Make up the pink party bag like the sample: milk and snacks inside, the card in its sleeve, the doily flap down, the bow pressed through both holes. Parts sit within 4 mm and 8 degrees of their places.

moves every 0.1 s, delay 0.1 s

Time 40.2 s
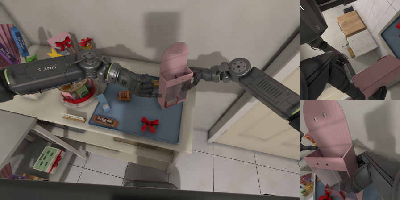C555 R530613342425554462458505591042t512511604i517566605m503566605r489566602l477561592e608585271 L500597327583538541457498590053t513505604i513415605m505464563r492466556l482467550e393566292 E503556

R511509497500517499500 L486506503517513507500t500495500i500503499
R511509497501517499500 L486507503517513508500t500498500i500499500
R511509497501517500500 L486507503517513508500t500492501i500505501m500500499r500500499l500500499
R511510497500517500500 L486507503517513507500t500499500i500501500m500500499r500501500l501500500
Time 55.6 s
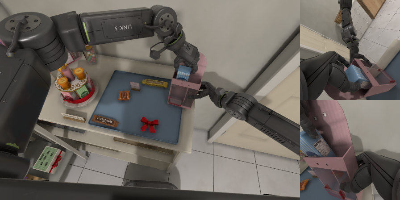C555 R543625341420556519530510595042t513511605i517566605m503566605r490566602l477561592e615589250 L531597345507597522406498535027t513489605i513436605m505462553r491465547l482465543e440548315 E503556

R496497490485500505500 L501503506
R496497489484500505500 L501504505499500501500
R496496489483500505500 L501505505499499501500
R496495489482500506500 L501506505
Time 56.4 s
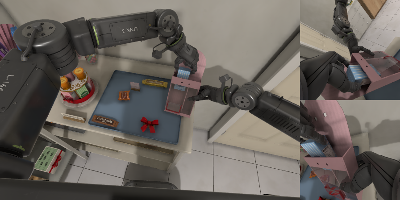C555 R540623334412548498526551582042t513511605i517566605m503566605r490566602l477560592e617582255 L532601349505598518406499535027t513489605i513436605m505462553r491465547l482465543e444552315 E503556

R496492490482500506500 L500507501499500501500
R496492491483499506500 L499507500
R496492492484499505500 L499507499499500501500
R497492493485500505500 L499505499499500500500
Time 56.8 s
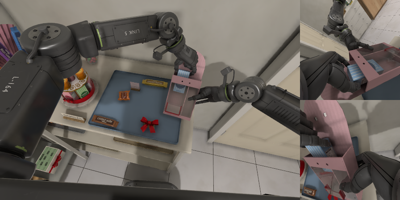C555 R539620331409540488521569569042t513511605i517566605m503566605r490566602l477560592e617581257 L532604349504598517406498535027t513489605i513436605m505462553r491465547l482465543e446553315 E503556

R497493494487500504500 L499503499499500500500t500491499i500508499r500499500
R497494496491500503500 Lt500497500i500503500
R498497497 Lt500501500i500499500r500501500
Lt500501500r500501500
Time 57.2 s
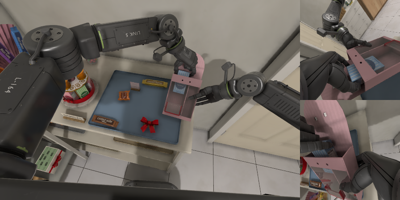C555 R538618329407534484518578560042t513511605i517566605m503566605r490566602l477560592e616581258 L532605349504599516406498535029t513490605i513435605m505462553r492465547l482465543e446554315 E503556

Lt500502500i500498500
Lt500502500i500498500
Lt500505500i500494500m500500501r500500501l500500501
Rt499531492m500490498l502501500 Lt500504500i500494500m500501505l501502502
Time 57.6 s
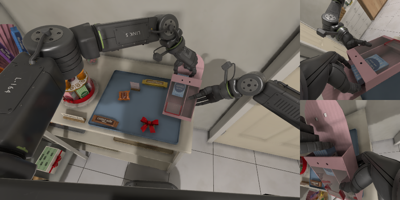C555 R539618329407534484518578559042t513511605i517566605m503566605r490566602l477560592e616581258 L532605349504599516406498535033t513493605i513432605m505462553r492465548l482465543e446554315 E503556

Lt499502500m500500505r500501505l500501504
Lm500500505r500501504l500501503
Lm500500505
Lr500500502l500500503
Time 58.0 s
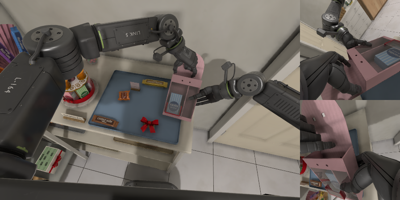C555 R539618329408534484519578560042t512511604i517566605m503566606r490566602l477561592e616581258 L532605349504599516406498535037t512495605i513427605m505463560r492466552l482467547e446554315 E503556

hold
Lr500500502
Rt502531492r500496500l501499500 Lr500500502l501500501
hold
L499496498
L499482499r500500501l500500501
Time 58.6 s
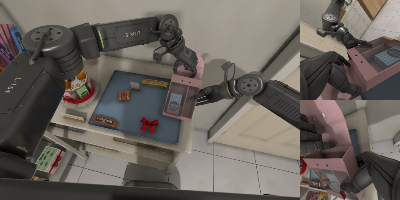C555 R539618329408534484519578560042t512511604i517566605m503566606r489566602l477561592e616581258 L532605349504599516406498535037t512495605i513427605m505463562r492466555l482467549e446554315 E503556

L498466500500500499500t500499500i500503500
L495464501500499495500t500497500
L491472501499498490500i500503500
L486487501499496484500t500497500
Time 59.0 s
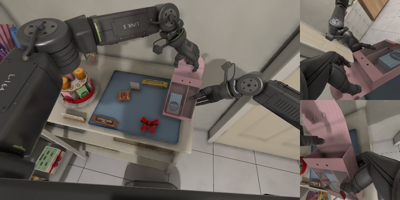C555 R538618329408534484518578560042t512511604i517566605m503566606r489566602l477561592e616581258 L532595350507598516406501534034t512493605i513430605m505463562r492466556l482467550e443550315 E503556

L482499501499495480500t500501500i500502500
L480505501499495478500t500495500i500507500m500500499r500500499l500500499
L480507500499495478500t500501500i500501500m500500501r500499500
L480507500499495478500t500496500i500503500m500501500r500500499
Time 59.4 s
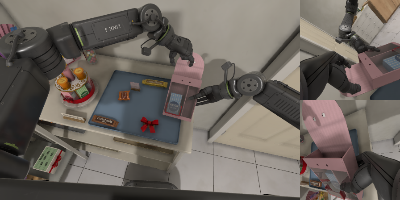C555 R539618329408534484519578560042t512511604i517566605m503566606r489566602l477561592e616581258 L527594350529594516407523529029t512491605i513435605m505463562r492466555l482467550e429559313 E503556

Rt503531492l500499500 L480508500499494478500t500500499i500496500m500500501r500500501
L481509501498493479500l500500501
L481509502498492480500t500501500
L482510502498490481500
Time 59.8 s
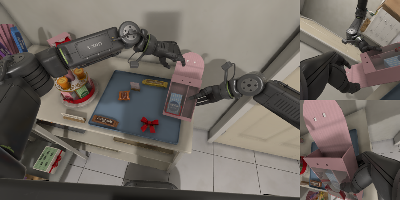C555 R539618329408534484519578560042t513511605i517566605m503566606r489566602l477561592e617581258 L522597351551584517414547522030t512490604i513431605m505463562r492466556l482467550e419572307 E503556

L482510502499489481500
L483511502499487482500
L483511503498486484500
L483512503497484485500
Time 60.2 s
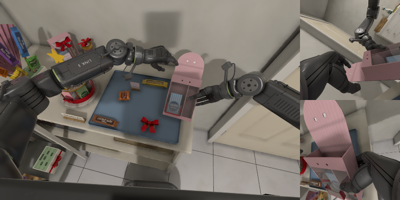C555 R539618329408534484519578560042t513511605i517566605m503566606r489566602l477561592e617581258 L516600353565572524425565510031t512491605i513431605m505463563r492466556l482467550e412584298 E503556

L484512504497483486500
L485513504497482487500
L485513504496482489500
L486514505495481490500
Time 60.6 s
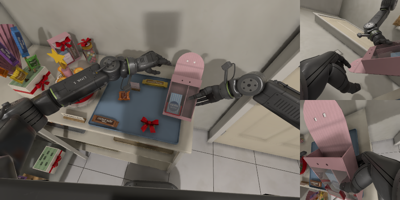C555 R539618329408534484519578560042t513511605i517566605m503566606r489566602l477561592e617581258 L511604355570562535436577493031t512491605i513431605m505463563r492466556l482467550e409595289 E503556

L487513506494481491500
L488514507493481493500
L488514507492481495500
L489515508491481496500
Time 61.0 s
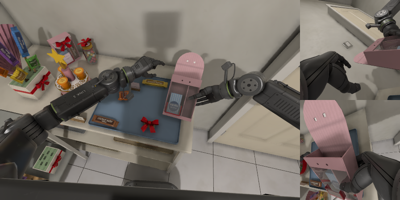C555 R539618329408534484519578560042t513511605i517566605m503566606r489566602l477561592e617581258 L506609358567558546448581473031t512491605i513431605m505463563r492466556l482467550e409601283 E503556

L490515509490481497500
Rt501531492l502500500 L490515510489482499500
L490515511488482501500
L491516512486483502500
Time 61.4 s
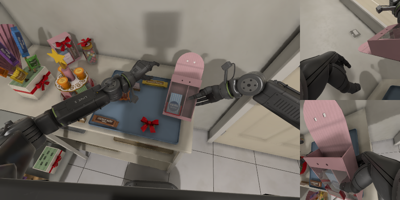C555 R539618329408534484519578560042t513511605i517566605m503566606r489566602l477561592e617581258 L503615362558563552459578453031t512491605i513431605m505463563r492466556l482467550e407599285 E503556

L491517512485484503500
L492518513484485503500
L492518513484486504500
L493518514483488505500e509480522
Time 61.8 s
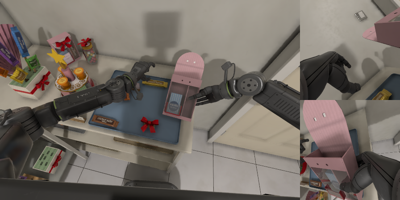C555 R539618329408534484519578560042t513511605i517566605m503566606r489566602l477561592e617581258 L500621366546573550468566432031t512491605i513431605m505463563r492466556l482467550e409593291 E503556

L493518515482489506500e510477523
L493518516481491506500e513476524
L494518516480492506500e515476523
L494519517480494506500e518475523
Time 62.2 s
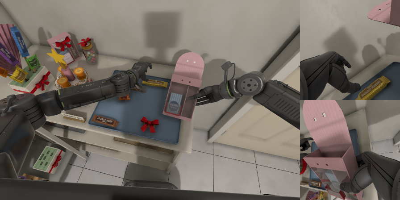C555 R539618329408534484519578560042t513511605i517566605m503566606r489566602l477561592e617581258 L497629372535586538474548416031t512491605i513431605m505463563r492466556l482467550e413585298 E503556

L494519517479495506500
L494519518479495506500
L494519518478496506500
L494519518478496506500
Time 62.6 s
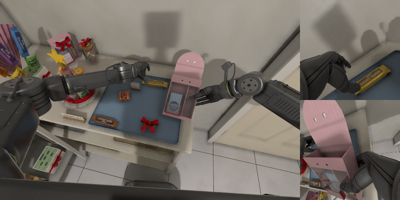C555 R539618329408535484519578560042t513511605i517566605m503566606r489566602l477561592e617581258 L495636377527595517477523406031t512491605i513431605m505463563r492466556l482467550e421577306 E503556

L495517517479496506500
L497511511486497504500
hold
L499500500
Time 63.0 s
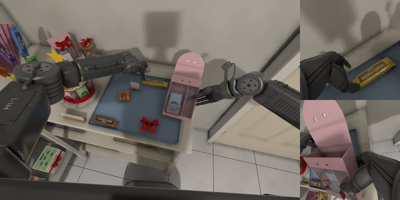C555 R539618329408534484519578560042t513511605i517566605m503566606r489566602l477561592e616581258 L493642382520598497480501402031t512491605i513431605m505463563r492466556l482467550e430573310 E503556

hold
hold
L499513498t500497500i500503500
L499527498t500495500i500504500m500500499r500500499l501500499
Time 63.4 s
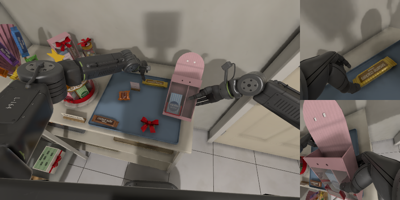C555 R539618329408534484519578560042t513511605i517566605m503566606r489566602l477561592e617581258 L493642383520598496480500402031t512490605i513431605m505463563r492466556l482467550e431574310 E503556

Rl500500499 L499532498t500498500i500502500m500501500l501500500
L499527498
L500516498
hold
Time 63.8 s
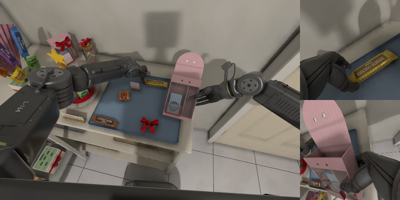C555 R539618329408534484519578560042t512511605i517566605m503566606r489566602l477561591e616581258 L493652382520598496480500402026t512488605i513434605m505464563r492466555l482467550e435579308 E503556

Lm500499500
Lt500498500i500503500
Lt500495500i500505500
Li500505500
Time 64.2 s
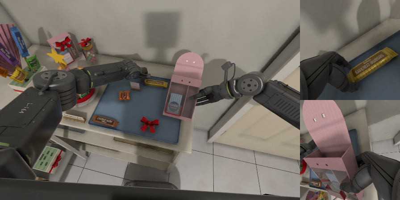C555 R539618329408534484519578560042t512511605i517566605m503566606r489566602l477561591e616581258 L493654382520598496480500402025t513487605i513435605m505463563r492466555l482467550e435580308 E503556

Lt500495500i500505500
Lt500495500i500505500
Lt500495500i500506500
Lt500497499i500504499m500500499l500500499
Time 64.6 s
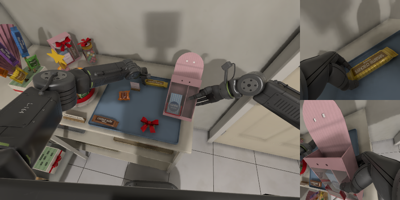C555 R539618329408534484519578560042t512511605i517566605m503566606r489566602l477561591e616581258 L493654382520598496480500402018t512482605i513440606m505463562r492466555l482467550e435580308 E503556

Lt500497499m500500498r500500498l500500498
Lm500500497
Lr500500498l500500498
Lm500500498r500499498
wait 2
L501488498e498492503
L504475497e494484505
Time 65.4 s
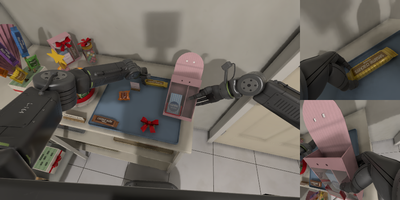C555 R539618329408534484519578560042t512511605i517566605m503566606r489566602l477561591e616581258 L493653382520598496480500402018t512482604i512440605m505463559r492465552l482467547e435579309 E503556

L509463496e493479507
L514458495e496478507
L520454495
L523452494
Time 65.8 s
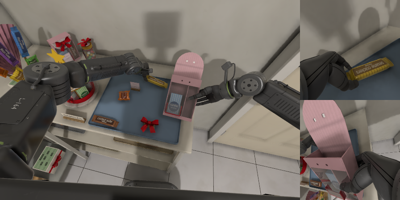C555 R539618329408534484519578560042t512511605i517566605m503566606r489566602l477561591e617581258 L497642382520598496480501402018t512482604i512441605m505463559r492465552l482467547e432571311 E503556

L524451494
L523453493
L516467495
hold
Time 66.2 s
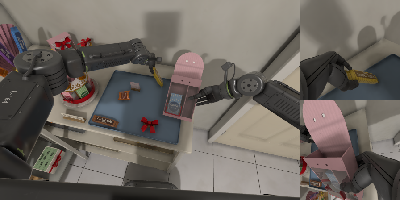C555 R539618329408534484519578560042t512511605i517566605m503566606r489566602l477561591e616581258 L505625380520598497480501402018t512482604i512441605m505463559r492465552l482467547e433564313 E503556

hold
L499498499
hold
hold
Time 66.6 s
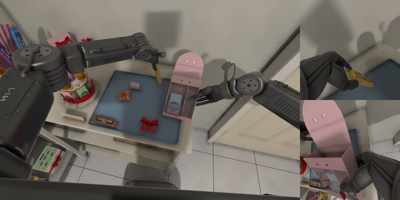C555 R539618329408534484519578560042t512511605i517566605m503566606r489566602l477561591e616581258 L507623380520598496480500402018t512482604i512441605m505463559r492465552l482467547e434564313 E503556

hold
R500500502506500498500 L496483485502507501500e485486499
R501502505512500497500 L492467472504515502500
R501503506516500496500 L489454462505521503500
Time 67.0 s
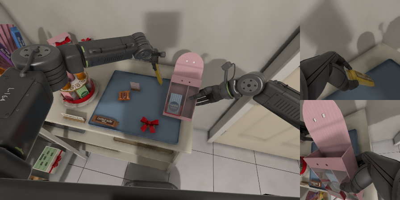C555 R539618330408536485519576562042t512511605i517566605m503566606r489566602l477561591e616581257 L506620377519598497476501403018t512482604i512441605m505463559r492465552l482467547e429560312 E503556

R501503506517500496500 L488451458505522503500
R501503506517500495500 L490452459505523503500
R502503507516500495500 L493454461505523503500
R503503507516500495500m501489497l501500501 L496456463505523503500
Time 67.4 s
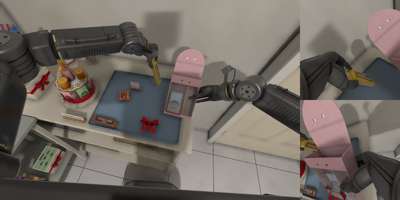C555 R540620333410544493523561576042t512511605i517566605m503566606r489566602l477561591e617581256 L503604364515599499452507413018t512482604i512441605m505463559r492465552l482467547e417551309 E503556

R503503507517500496500 L498458464505523503500e480477490
R502504507517501496500 L500460466505523504500e487476492
R502504507517501496500e500503496 L502462468506523504500
R502504507517501495500 L506465470506523503500
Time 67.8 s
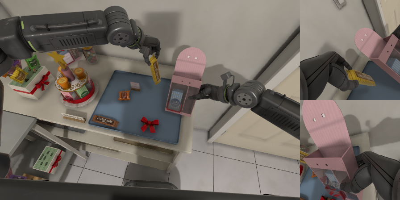C555 R541622336413549502526543586042t512511605i517566605m504566606r489566602l477561592e618582254 L502590353511599503430510429018t512482604i512441605m505463559r492465552l482467547e411543306 E503556

R502504507517500495500 L509468472505524503500
R502504507517500495500 L512472475505524503500
R502504507516500495500 L515474478505523503500
R502504507516500496500 L519478480506523503500
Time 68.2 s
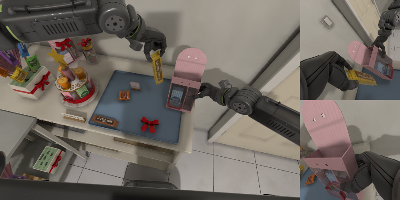C555 R542624339416553513528523593042t512511605i517566605m504566606r489566602l477561592e617585252 L505579344508599507413511452018t512482604i512441605m505463559r492465552l482467547e411539305 E503556

R502503506516500496500 L523480482506523503500
R501502504511500497500 L525484485506522503500
L528486487505522503500
R500500500502501500500 L530489489505522503500
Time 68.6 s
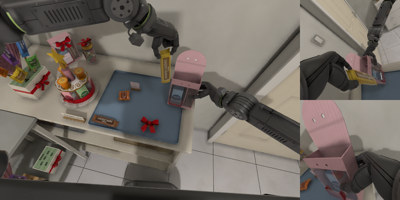C555 R543625342419555521529506596042t512511605i517566605m504566606r489566602l477561592e615589250 L513573339507599512403509478018t512482604i512441605m505463559r492465552l482467547e418538308 E503556

L533491490506523503500
L535493491506523503500e537500511
L537495493506522503500e541500510
L538496495506522502500e544502509
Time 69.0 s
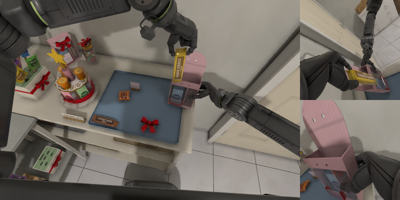C555 R543625342419554522530506595042t512511605i517566605m504566606r489566602l477561592e615590249 L525570336507598517400506506018t512482604i512441605m505463559r492465552l482467547e430537312 E503556

L538498497506521502500e545504507
L535502506505517502500
L529505514503511501500
L519505514
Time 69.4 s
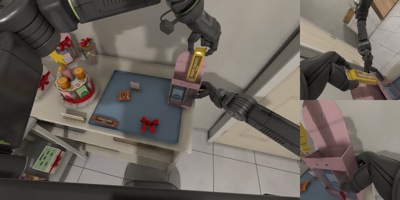C555 R543625342419554522530506595042t512511605i517566605m504566606r489566602l477561592e615590249 L538570337508598521404502529018t512482604i512441605m505463559r492465552l482467547e445539314 E503556

hold
hold
R498498498
L498499499501500500500
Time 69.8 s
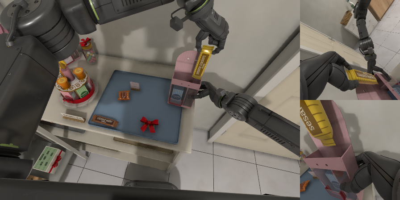C555 R543625342419554522530506595042t512511605i517566605m504566606r489566602l477561592e615590249 L542571340509597521405501532018t512482604i512441605m505463559r492465552l482467547e448540314 E503556

hold
hold
L499505501503498498500
L499512504506496497500
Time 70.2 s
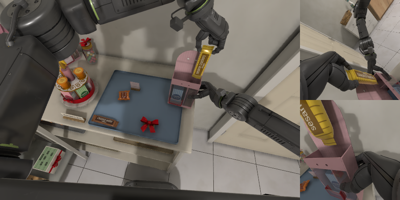C555 R543625342419554522530506595042t512511605i517566605m504566606r489566602l477561592e615590249 L542571340508597522405501532018t512482604i512441605m505463559r492465552l482467547e448540314 E503556

L499520503506496498500
L500525500
L501528498
L502530498e501513501
